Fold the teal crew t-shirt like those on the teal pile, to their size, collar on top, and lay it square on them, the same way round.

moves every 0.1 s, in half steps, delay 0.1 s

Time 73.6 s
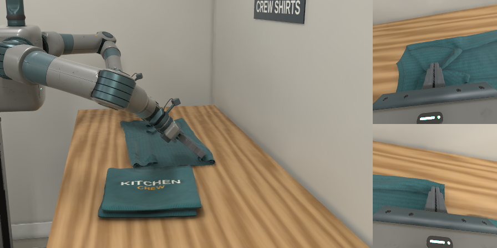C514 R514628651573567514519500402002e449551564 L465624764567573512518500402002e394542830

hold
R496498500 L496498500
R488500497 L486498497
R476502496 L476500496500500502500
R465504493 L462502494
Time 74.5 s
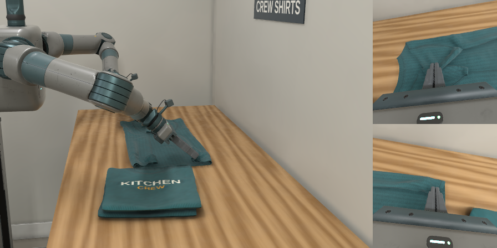C514 R507629650573567514519500402002e447552562 L458624763566574512518500402002e392543831

R459504490 L457502492
R470502495 L470502495
R482500496 L482500496500500502500
hold
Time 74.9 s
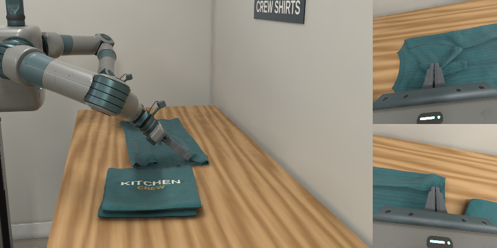C514 R501629649573567514519500402002e445554560 L452625762565575512518500402002e391545832

hold
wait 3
R494498497498500500500 L496500500500500502500
R490500497 L494504499500498504500
R486502497498500502500 L492506499499498506500e509494495
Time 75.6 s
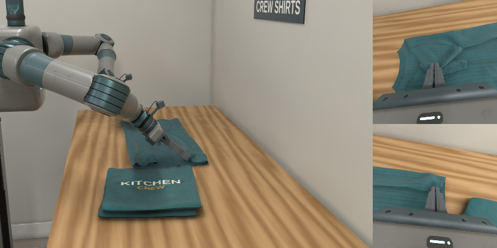C514 R500629648573567514519500402002e445554560 L452625762564576512518500402002e391545832

R486502497 L492506497e511492495
R488502497 L494504497500500504500
R492500499
hold
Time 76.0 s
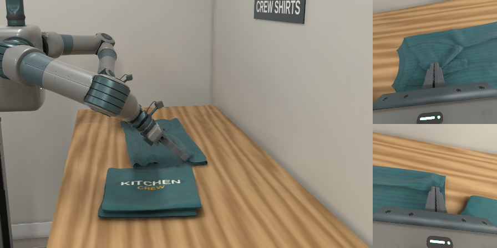C514 R499630648572568513519499402002e445554560 L451626762562577512519500402002e392544831

hold
hold
hold
R498498500500500500510 L498498500500500500510
R496498500500500502519 L496498500500500502519
